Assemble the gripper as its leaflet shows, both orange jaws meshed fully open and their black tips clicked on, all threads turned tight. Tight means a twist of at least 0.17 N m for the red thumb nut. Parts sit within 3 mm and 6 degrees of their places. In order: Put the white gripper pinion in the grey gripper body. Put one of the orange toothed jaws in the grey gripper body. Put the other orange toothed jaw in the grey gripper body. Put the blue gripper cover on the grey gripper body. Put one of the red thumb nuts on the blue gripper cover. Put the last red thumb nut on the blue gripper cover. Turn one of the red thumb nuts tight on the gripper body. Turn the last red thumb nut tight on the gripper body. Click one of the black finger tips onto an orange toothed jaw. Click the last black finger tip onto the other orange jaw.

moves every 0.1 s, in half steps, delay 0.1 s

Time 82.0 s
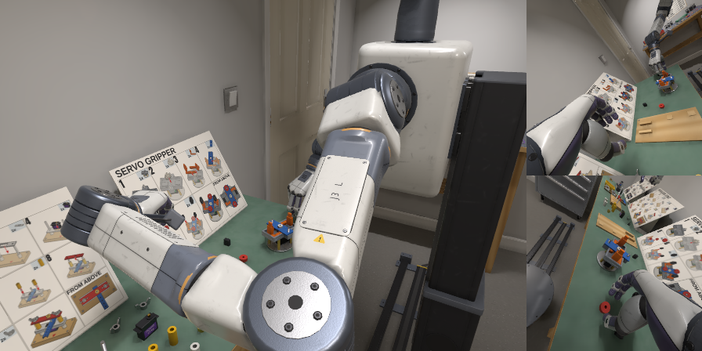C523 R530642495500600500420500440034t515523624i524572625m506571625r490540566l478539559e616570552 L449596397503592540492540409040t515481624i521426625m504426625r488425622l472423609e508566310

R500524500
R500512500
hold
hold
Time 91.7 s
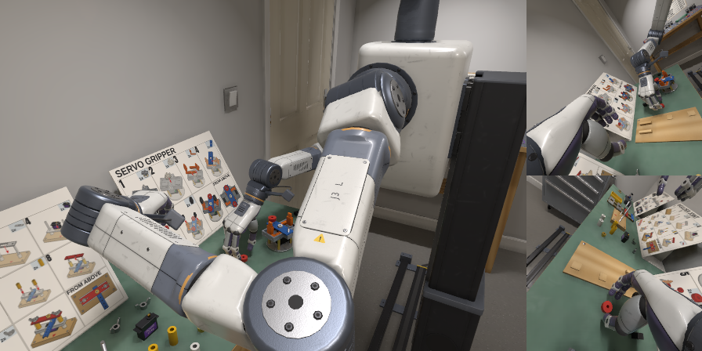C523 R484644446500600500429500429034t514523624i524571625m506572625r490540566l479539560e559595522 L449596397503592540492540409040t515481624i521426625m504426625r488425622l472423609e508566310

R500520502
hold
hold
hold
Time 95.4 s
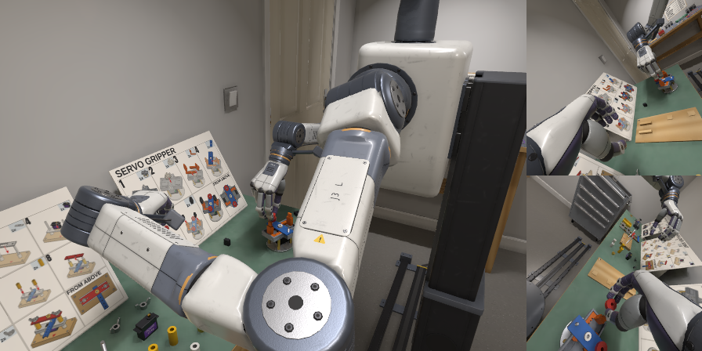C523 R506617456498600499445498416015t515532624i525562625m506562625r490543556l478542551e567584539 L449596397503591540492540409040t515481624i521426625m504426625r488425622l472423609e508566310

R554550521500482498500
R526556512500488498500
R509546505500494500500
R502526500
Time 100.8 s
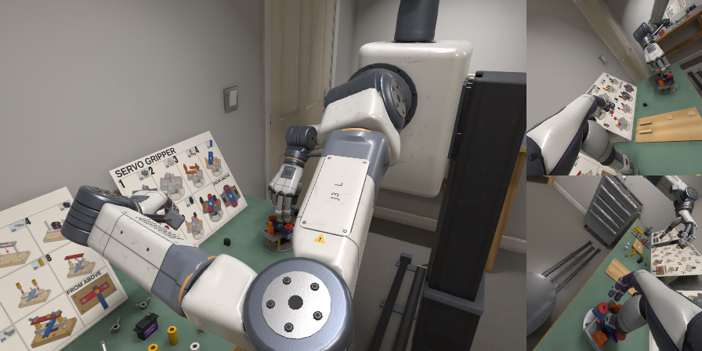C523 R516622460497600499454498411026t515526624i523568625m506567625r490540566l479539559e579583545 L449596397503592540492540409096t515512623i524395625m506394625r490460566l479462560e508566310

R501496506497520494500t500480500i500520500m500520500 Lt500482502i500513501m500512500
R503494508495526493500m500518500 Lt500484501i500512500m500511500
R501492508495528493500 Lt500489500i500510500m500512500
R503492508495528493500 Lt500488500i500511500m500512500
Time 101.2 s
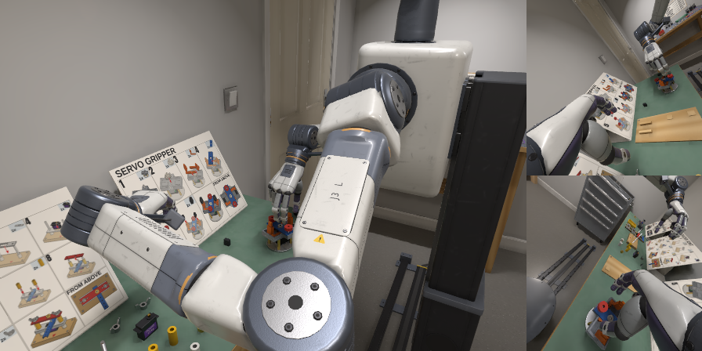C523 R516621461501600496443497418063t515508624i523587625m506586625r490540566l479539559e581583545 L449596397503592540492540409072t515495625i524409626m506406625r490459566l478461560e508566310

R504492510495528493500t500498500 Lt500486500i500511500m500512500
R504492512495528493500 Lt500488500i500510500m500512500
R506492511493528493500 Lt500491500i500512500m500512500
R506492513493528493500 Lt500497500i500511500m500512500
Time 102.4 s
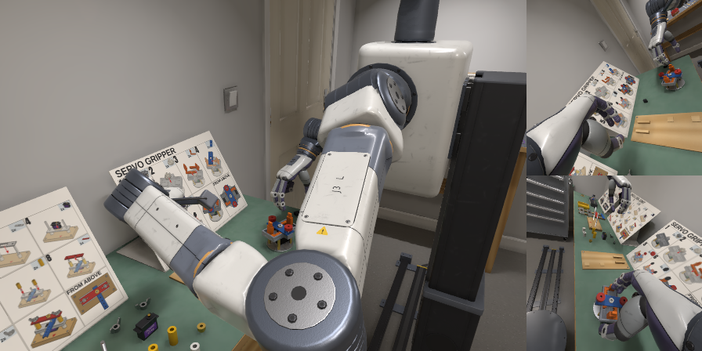C523 R521618468508597475408498462067t515505624i523588625m506587625r490540566l479539559e598584546 L456599406498596529508529405024t515472624i524434625m506433625r490460566l479461559e510562308

R507502519487522496500 L556518578486474498500e447456509
R507502515487520496500 L552516568489476498500r500500499e451496524
R508502513489520498500 L545512561489476498500e472566537
R508502513489518498500e531486505 L544512559491476497500e489614555
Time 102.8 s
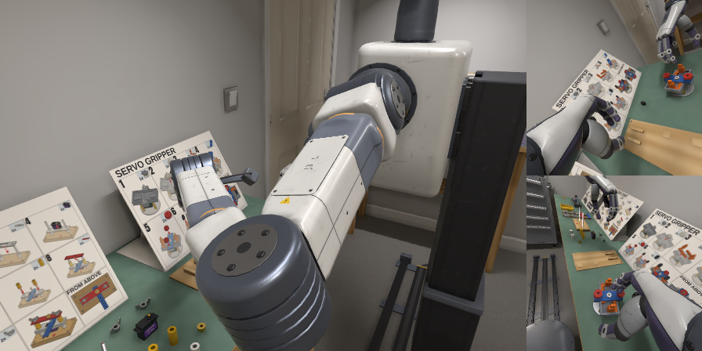C523 R523618472507594466403498476067t515505624i523588625m506587625r490540566l479539559e606582547 L467602420495598519525519405027t515474624i524433625m506432625r490460566l478461560e500554310

R511504514488518498500 L545512565491476497500e494640576
R509506519485522496500 L553516576489472496500
R512510520483526497500 L559520587489468496500
R512510520482526499500 L564520595489466496500
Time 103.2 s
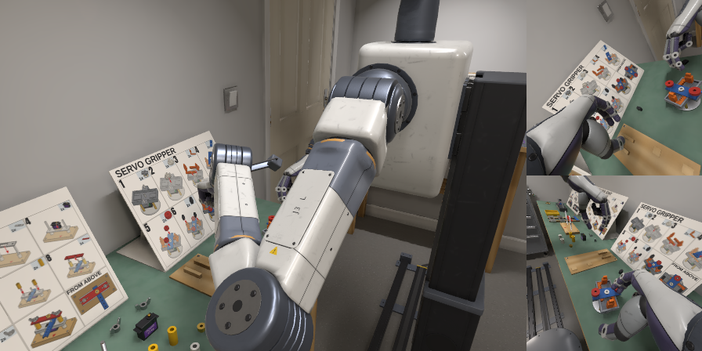C523 R524619474503590457400499491067t515505624i523588625m506587625r490540566l479539559e613580548 L477605433495599511542512410027t515474624i524433625m506432625r490460566l478461560e498579324

R512512520480526501500 L566520594489466496500
R511514518478528502500 L568522592491466495500
R513516518478528502500 L566524590491468495500
R511516516478528502500 L565528588493468495500
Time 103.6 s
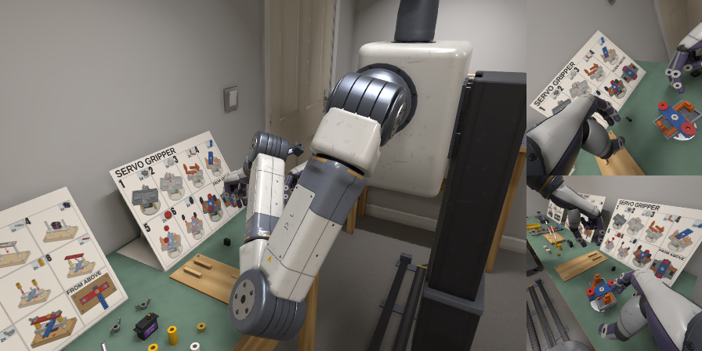C523 R526621478493583445400498509067t515505624i523588625m506587625r490540566l479539559e623576547 L490610452497600504562505422027t515474624i524433625m506432625r490460566l478461560e500603355

R509518515478528504500 L563530587495466497500
R506520511476528504500 L560536579495466497500e542526607
R508520509477528506500 L550542567498468498500e536514581
R505520507477526508500 L531548541498476498500
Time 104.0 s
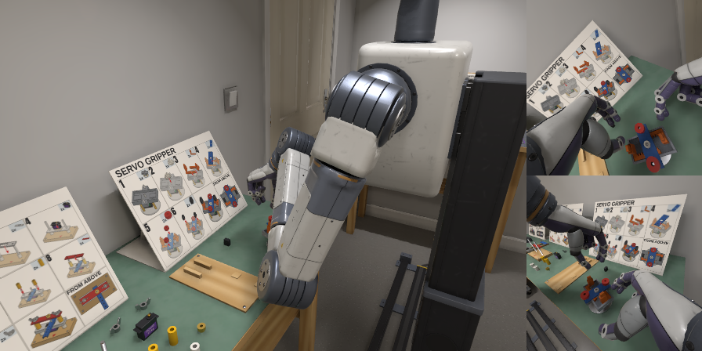C523 R527624480480574435404499528067t515505624i523588625m506587625r490540566l479539559e632575543 L502616468500600500578500437027t515474624i524433625m506432625r490460566l478461560e510612381

R505522503477528508500 L515548520500484498500
R502520502475528510500 L505530505
R502520500476528512500 L500512500
R502520500478526514500
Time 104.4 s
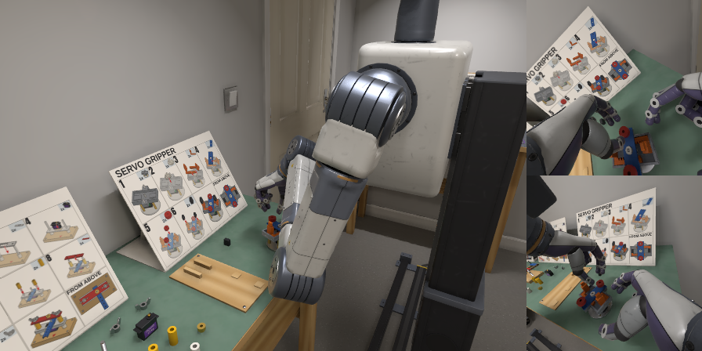C523 R528627481463561429411499546067t515505624i523588625m506587625r490540566l479539559e641580534 L505623472500600500584500445027t515474624i524433625m506432625r490460566l478461560e515614385

R502518500478526514500
R502518500476528514500
R502518498476528516500
R501518496477528518500
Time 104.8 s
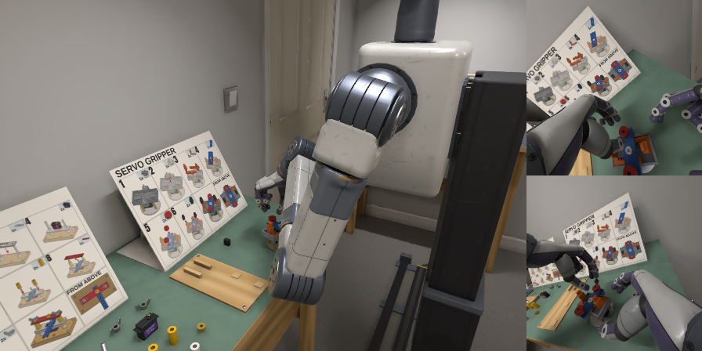C523 R527630481445545429421500561067t515505624i523588625m506587625r490540566l479539559e649586518 L505623472500600500584500445027t515474624i524433625m506432625r490460566l478461560e515614385

R499516494479526518500
R494514489483522517500
R490512488488516512500
R492508491493510507500
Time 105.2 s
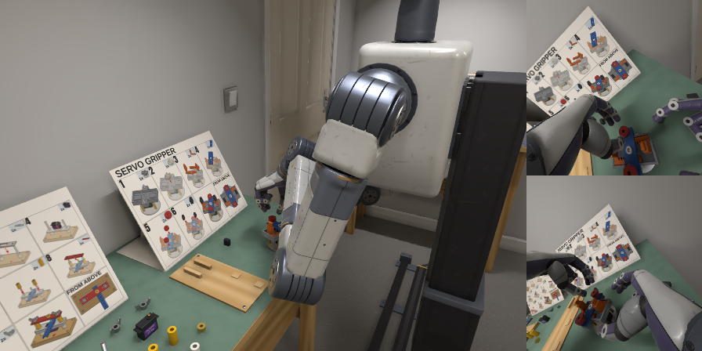C523 R526633479430528435432500573067t515505624i523588625m506587625r490540566l479539559e653592500 L505623472500600500584500445027t515474624i524433625m506432625r490460566l478461560e515614385

hold
hold
R490506491 L500502502
R479514483 L500506500
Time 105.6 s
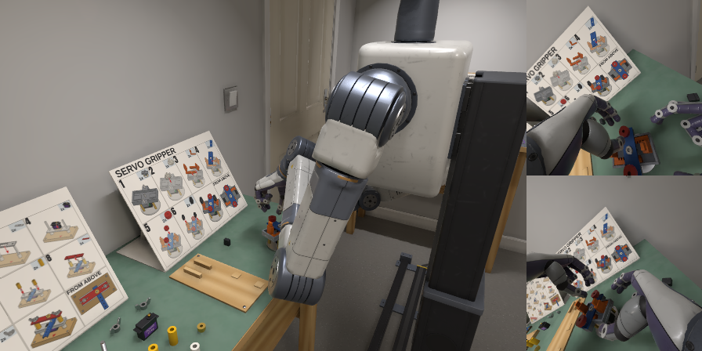C523 R525633479427525436434500575067t515505624i523588625m506587625r490540566l479539559e653594495 L505623472500600500584500445027t515474624i524433625m506432625r490460566l478461560e515614385

R472518478 L500510500
R474518480502498500500 L500512500
R479516481 L500512500
R484512487 L500512500
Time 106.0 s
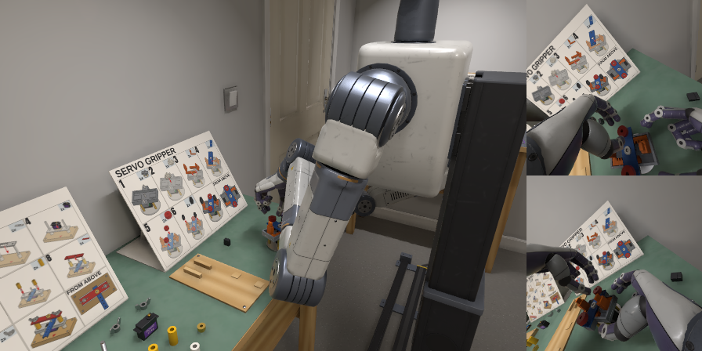C523 R520637475428526436434500575067t515505624i523588625m506587625r490540566l479539559e649598492 L505625472500600500584500445027t515474624i524433625m506432625r490460566l478461560e515614384

R490506491 L500510500
Rt500507500i500494500m500494500 L500510500
Rt500505500i500498500m500498500 L500510500
Rt501519499i500491500m500492499r500500498l500500499 L500508500
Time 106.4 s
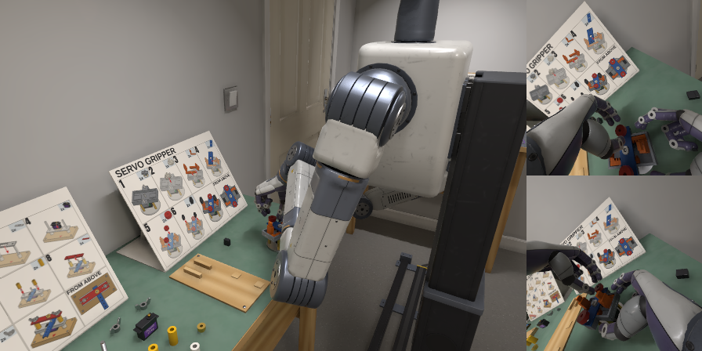C523 R519638473428526436434500575061t515509624i523585625m506585625r490540566l479539559e646600491 L505627472500600500584500445027t515474624i524433625m506432625r490460566l478461560e515614383

Rt500504500i500495500m500495500r500500501l501500500 L500506500
Rt500499500i500495500r500500501 L500506500
Rt500505500i500497500m500497500r500500501
Rt501523496i499490499m500491498r500500497l500500498
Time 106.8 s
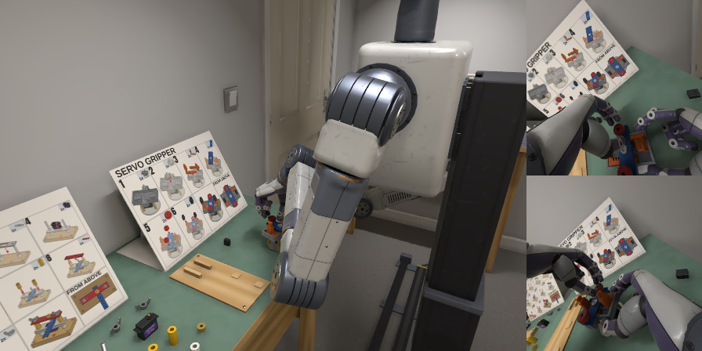C523 R519638473428526436434500575051t515514624i523580625m506580625r490540566l479539559e646600491 L505629472500600500584500445027t515474624i524433625m506432625r490460566l478461560e516614382

Rt503537490i499483497m500484496
Ri499482497r500500497l500500497
Rt503531492m499483496r500500497l501500497
Rt502525494i498486498m499487497r500500497
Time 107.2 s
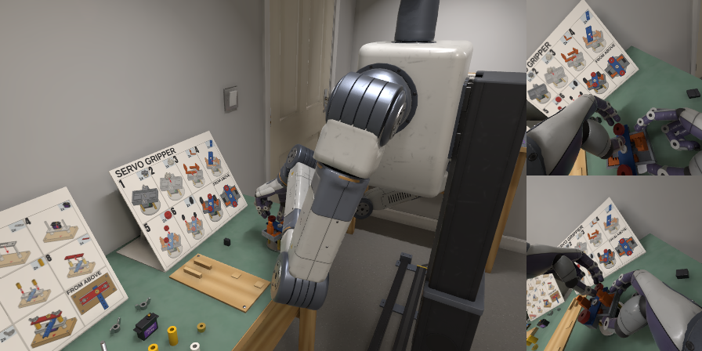C523 R519638473428526436434499575045t515518624i524579625m507580625r490540563l479539557e646600491 L505629472500600500584500445027t515474624i524433625m506432625r490460566l478461560e516614382

R500502500t502520496i498490499m500490498r500500497l501501498
Rt502514497i498498499m501492498r500500497l500500498
Rt502510499i498499500m501494499l500500498
Rt501505499i498501500m500495499r500501498l500500498 L498504502
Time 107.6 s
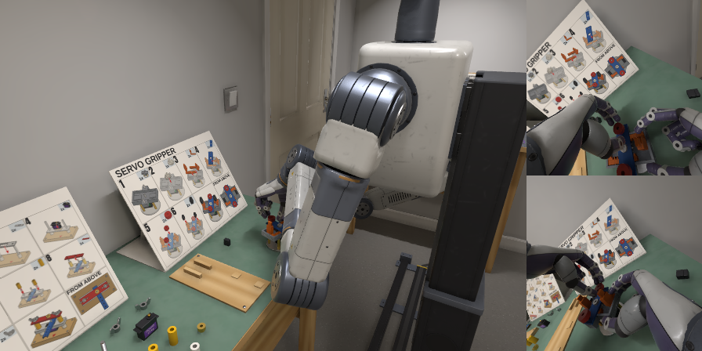C523 R519638473428526436434499575044t515519624i525575625m506581625r490540559l479540554e646600491 L505629472500600500584500445027t515474624i524433625m506432625r490460566l478461560e516614382

Rt501503499i498501500m500496499l500501499 L497512505
Rt501503500i498502500r499502500l500501500 L494516503t500496500i500505500m500505500
Rt502504500i498501500m500494499r499501501l500501501 L496510501500504500500
Rt502509499i498499500m500492499 L498504500500506500500t500496500i500505500m500505500
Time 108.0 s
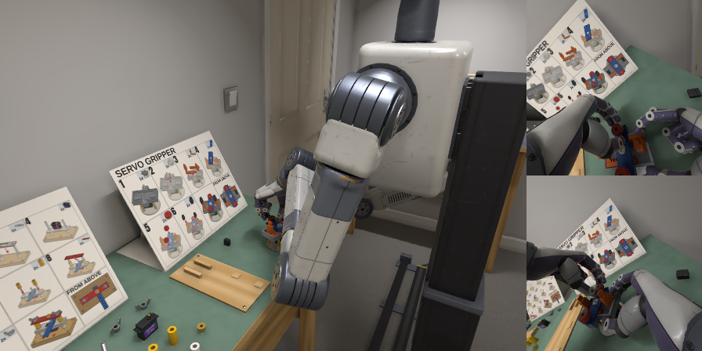C523 R519638473428526436434499575046t515517624i525576625m506581625r490541558l479541553e646600491 L504631472500600500584500445023t515472624i524435625m506434625r490460566l478461560e516614382

Rt502512499i498497500m500491499r500501499l500501500 L500500502500508500500t500496500
Rr500501498l500501498 L498500500500530500500t500496499m500501499l501500499
Rm501493499 L498500500500570500500t501491497i499504498m500503498r500500497l501500497e427472451
Rt502508499i498499500m501494499r500501498 L498500500500602500500t501488496i499507497m500505497
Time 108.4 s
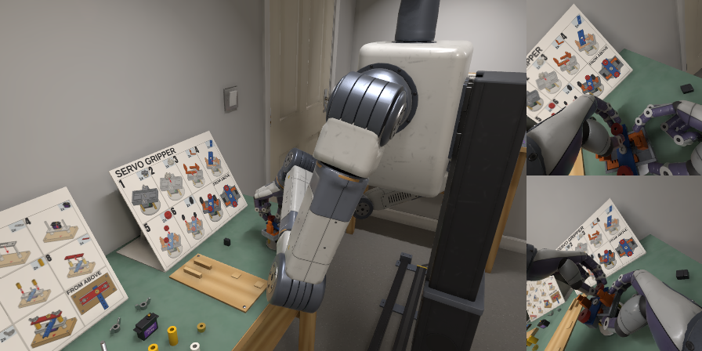C523 R519638473428526436434499575044t515518625i524575625m506581626r490542557l478542552e646600491 L504631473500600500574500433018t515470624i524437626m506437625r490460566l479461559e514613380

Rt502506499i498500500m501495499r500501499 L498500498500614500500r500500497l501500497
Rt501504499r500500501l500499501 L500500500502618498500t500489497i499507498m500505499r500500497l501500497
Rt501504499i499501500m500496499r500499502l501499502 L500498500502618498500
Rt501503499r500499503l501499503 L500498500502618498500r500500497l500500498
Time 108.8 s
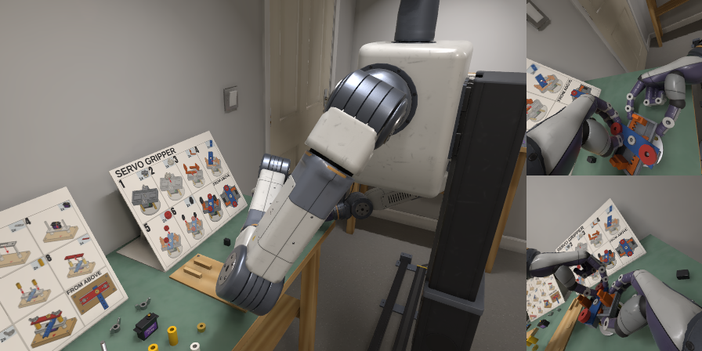C523 R519638473427526436434499575045t515517625i524576625m507581626r490543557l478541552e646600491 L504631472499600499507499400016t516468624i524438625m506438624r490460561l479461555e493603370

Rt502505499m500495499r500499503 L498498500500616498500r500500497l500500498
Rt502508499i498499500m500492499r500500501 L498498502500616498500
Rt502511499i498498500r500500499l500500499 L500498502500618498500t499489497r500499498l500499498e455458570
Rt502511499m500491498r500501497l500501498 L500498502499618496500
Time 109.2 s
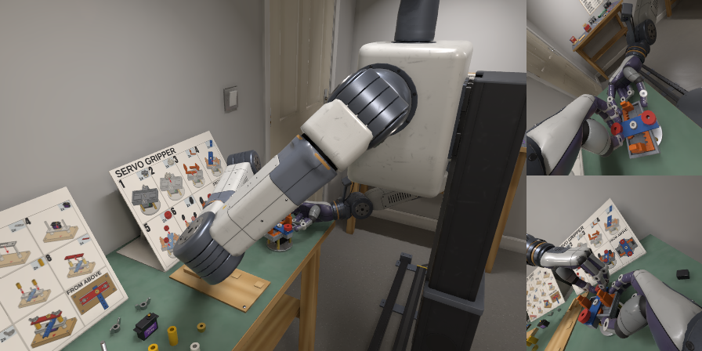C523 R519638473427526436434499575045t515518624i525575625m506580625r490542560l479541554e646600491 L504631472499600499434499424016t516468624i524438625m506438625r491460558l479461553e476589374

Rm500493499 L500498502499618496500
Rt502509499i498499500m500494499r500501498l500501498 L500498502500618498500r499499499l500499499
Rt502507499i498500500m500495499l500500499 L500498502500618498500
Rt502506499 L502498502498618500500
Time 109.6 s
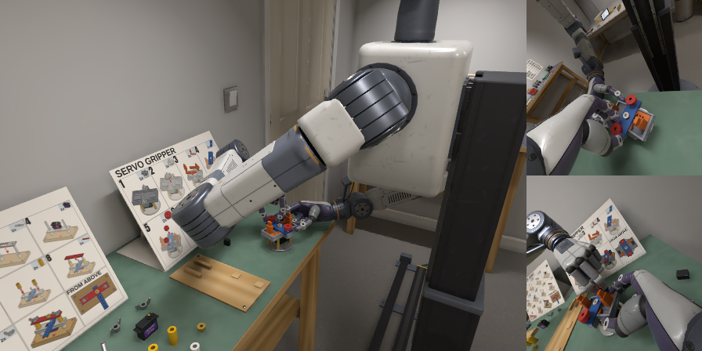C523 R519638473427526436434499575045t515518624i524575625m506580626r490543557l478542552e646600491 L504631472500600501400500494016t516469624i524438625m506439625r490459557l479459552e471583392

Rt502505500i499501500m500496499r500499501l501499502 L502498502498618500500r500499499l500499499e504456607
Rr500499502 L502498502498618500500e497434604
Rm500494499r500499502 L500498500498618500500e494416600
Rt502507499i498500500 L500498500498596500500t499494498i499503499m500502499e499426579
